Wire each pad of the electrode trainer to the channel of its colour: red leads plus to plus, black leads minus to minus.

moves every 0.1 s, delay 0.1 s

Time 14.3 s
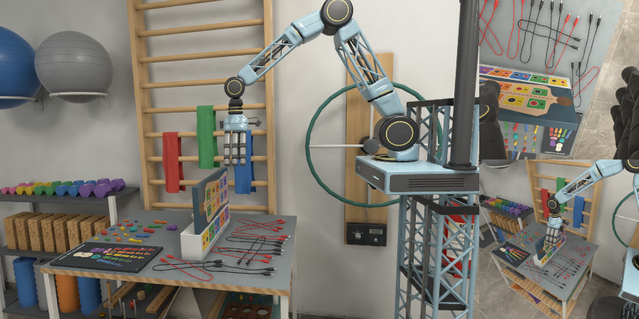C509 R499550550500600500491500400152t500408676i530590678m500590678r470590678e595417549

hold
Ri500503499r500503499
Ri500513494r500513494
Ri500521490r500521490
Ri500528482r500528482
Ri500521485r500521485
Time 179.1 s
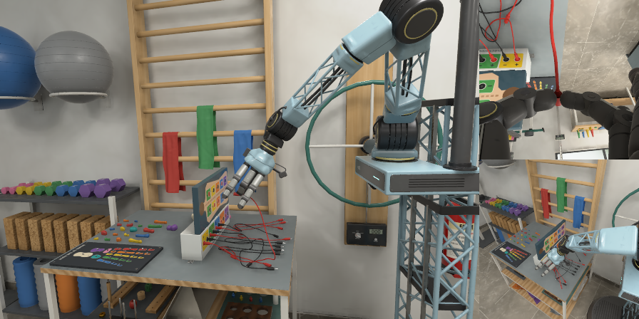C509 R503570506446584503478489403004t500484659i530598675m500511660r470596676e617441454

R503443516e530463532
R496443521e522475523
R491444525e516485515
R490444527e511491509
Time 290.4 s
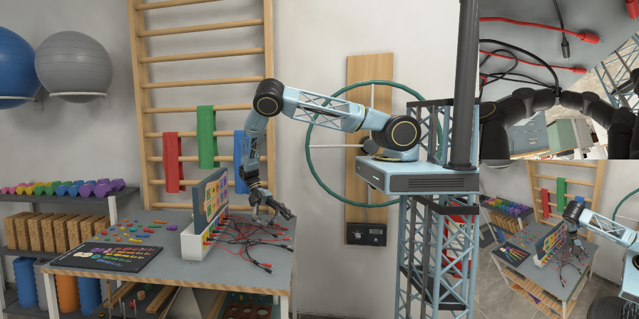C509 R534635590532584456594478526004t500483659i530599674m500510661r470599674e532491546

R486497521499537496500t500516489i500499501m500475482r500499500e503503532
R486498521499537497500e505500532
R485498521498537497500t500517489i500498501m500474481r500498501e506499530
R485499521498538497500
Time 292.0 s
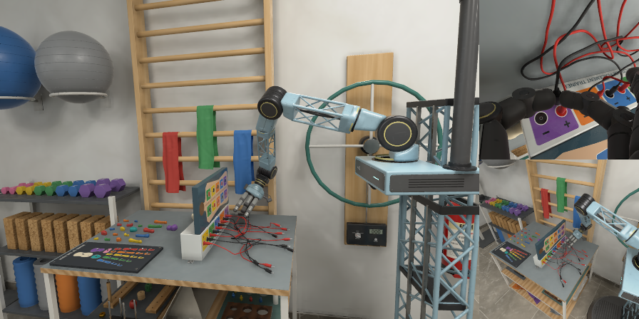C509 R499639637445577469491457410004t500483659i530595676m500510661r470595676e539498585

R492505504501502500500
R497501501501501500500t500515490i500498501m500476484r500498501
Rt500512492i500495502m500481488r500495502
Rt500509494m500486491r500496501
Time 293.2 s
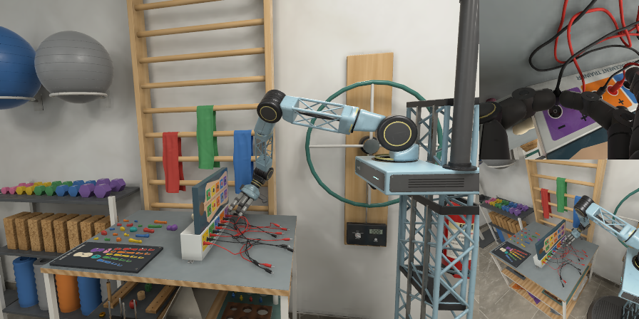C509 R494639641443577470491458409004t500483659i530594676m500510661r470594676e540498585

R492500502
R493500501
R497501500
hold
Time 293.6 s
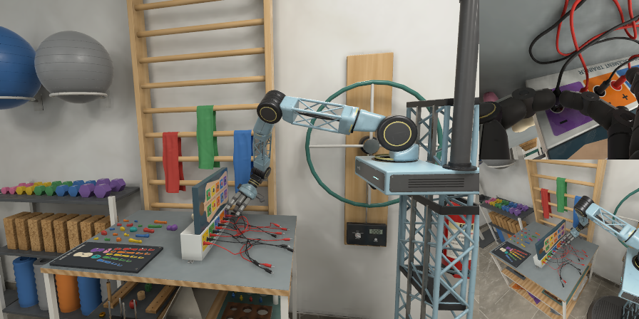C509 R491639641444577470491458409004t500483659i530594676m500510661r470594676e539499585

hold
hold
R497500499500501499500
R495500498
R494500499499501499500
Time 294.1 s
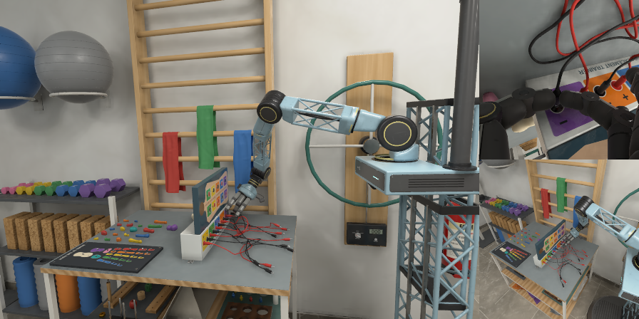C509 R490639641444577471490458410004t500483659i530594676m500510661r470594676e539499584

R496500500
R497500501t500511493m500483489r500501500
Rt500513492m500481487
R498500500t500514491m500478485
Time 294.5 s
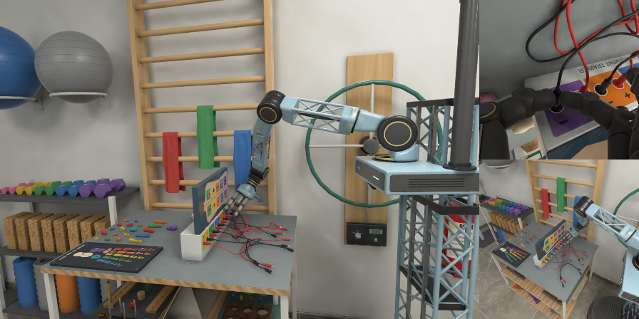C509 R489639641444577470489458410004t500483659i530594676m500510661r470595676e539500585

Rt500516490m500476483
Rt500518488m500473480
Rm500472479
hold
R498499499500499501500
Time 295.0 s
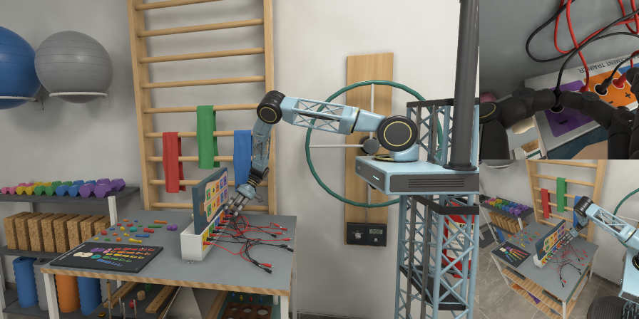C509 R489639641444577470489458410004t500483659i530594676m500510661r470595676e539500585

R498499498501498501500
R498499497501497502500
R497498497
R496498497500498501500
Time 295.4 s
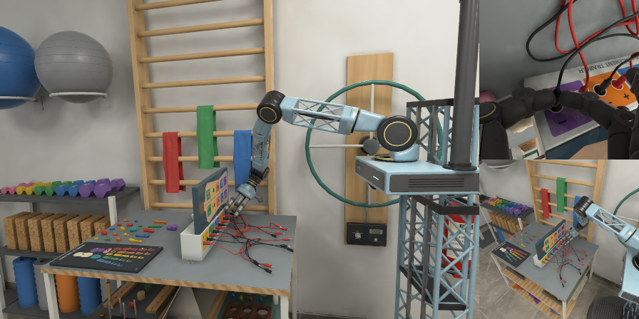C509 R489639641444577470492459409004t500483659i530594676m500510661r470595676e539500585

R494499498
R493500498
R492500498
R494500498
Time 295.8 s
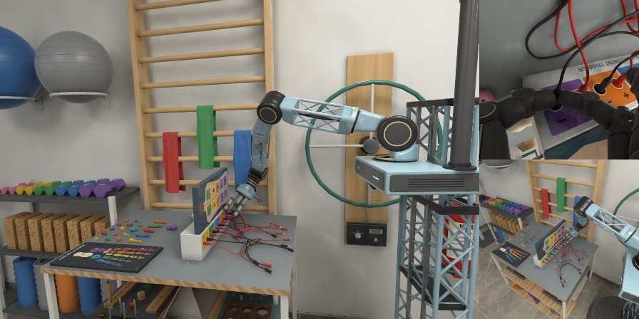C509 R488639641444577469493458409004t500483658i530594676m500510662r470595676e539500585

R495500498500499501500
hold
R495500498
hold
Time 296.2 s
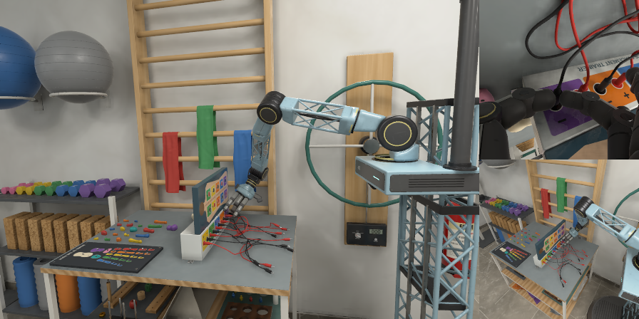C509 R488639641444577469493458409004t500483658i530594676m500511662r470595676e539500585

Rt500519488m500470476
R493500498t500520487m500468474
R492500499
R493500498
R495500498t500516490m500474481
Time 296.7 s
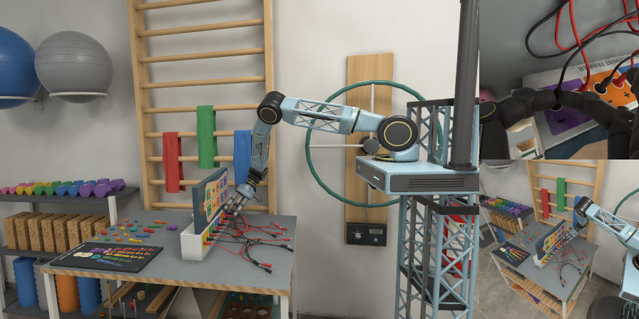C509 R487639641444577469494459409004t500483658i530594676m500510662r470595676e539500585

R497500497t500506497m500490495
Rt500499500m500500499
Rm500501500
Rt500499500
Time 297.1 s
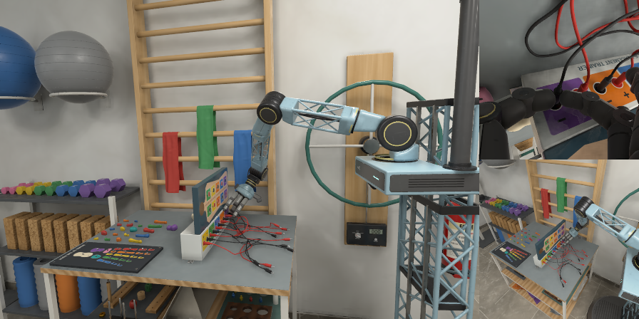C509 R487639641444576469494458409005t500483658i530594676m500511662r470594676e539500585

Rt500499500m500502500
Rt500496500m500504500
Rt500493500i500510495m500508500r500507497
Rt500495500i500520489m500506499r500522488
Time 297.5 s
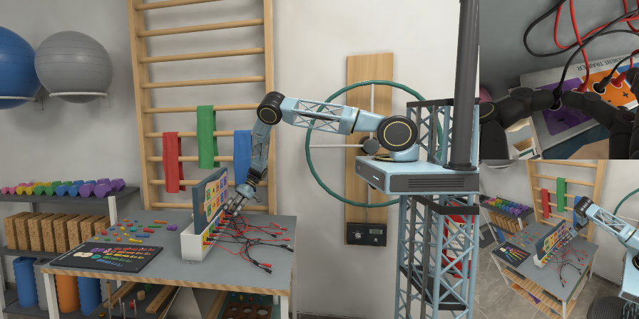C509 R487639640443576468495458409012t500480658i530596676m500514662r470595676e539501586

Rt500499500i500518490r500519489
R501500499500501499500t500502500i500516490m500501499r500527481
R508503498500500496500t500503499i500512491r500515488
R514506497499499494500t500502500i500511492r500510492
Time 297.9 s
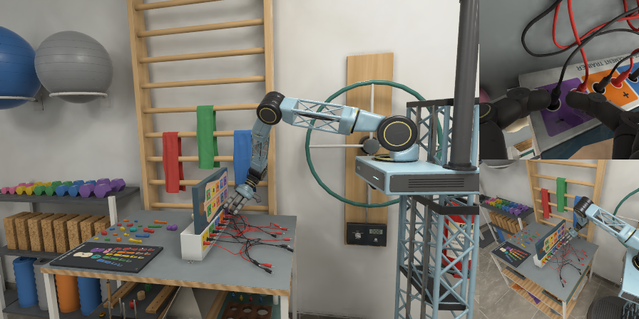C509 R488639640445577468494458409016t500479658i530617663m500518661r470623658e539500585

R511507497r500501499
R505505499500500498500t500501500r500501499
Ri500501499
hold
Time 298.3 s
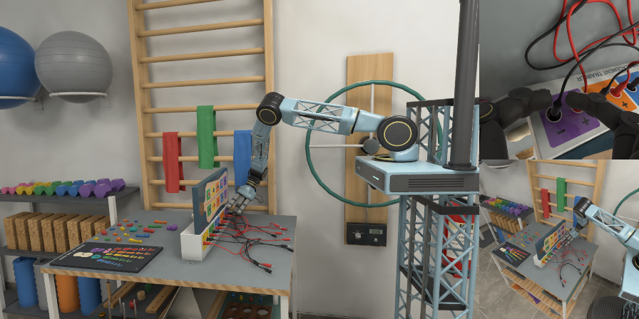C509 R491641639448579468492458409015t500480658i530624658m500518661r470624658e538501584

Ri500501499
R500500500t500503500m500496499
Rt500505500m500494499
hold
Rt500504500m500495500
